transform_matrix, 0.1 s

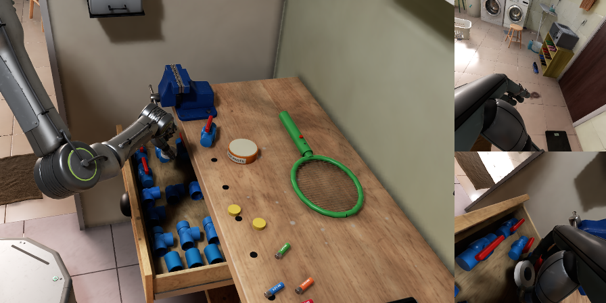R 432 -495 115, 34 -26 -90, 61 79 0, 27, tips 17 26 148, 18 87 149, 7 54 75, -12 51 67, -26 50 60. L 670 335 305, 49 -58 -65, -62 -76 22, 114, tips 18 13 147, 25 -124 148, 5 -124 149, -15 -125 145, -33 -123 122. Camera -573 -1119 1058, 72 30 -62, 44 -90 7
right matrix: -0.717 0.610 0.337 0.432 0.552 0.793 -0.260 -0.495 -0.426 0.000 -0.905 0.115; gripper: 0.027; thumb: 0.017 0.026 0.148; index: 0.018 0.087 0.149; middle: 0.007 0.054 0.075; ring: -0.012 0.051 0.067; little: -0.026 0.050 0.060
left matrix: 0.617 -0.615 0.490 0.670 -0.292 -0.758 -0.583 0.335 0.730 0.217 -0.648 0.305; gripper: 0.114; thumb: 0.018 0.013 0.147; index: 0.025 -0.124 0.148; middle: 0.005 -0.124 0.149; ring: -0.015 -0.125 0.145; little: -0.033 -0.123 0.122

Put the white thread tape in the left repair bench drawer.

right matrix: -0.717 0.610 0.337 0.432 0.552 0.792 -0.260 -0.497 -0.426 0.000 -0.905 0.087; gripper: 0.012; thumb: 0.018 0.038 0.145; index: 0.019 0.075 0.147; middle: 0.007 0.053 0.075; ring: -0.012 0.051 0.066
left matrix: 0.616 -0.616 0.491 0.670 -0.292 -0.758 -0.584 0.335 0.731 0.216 -0.647 0.305
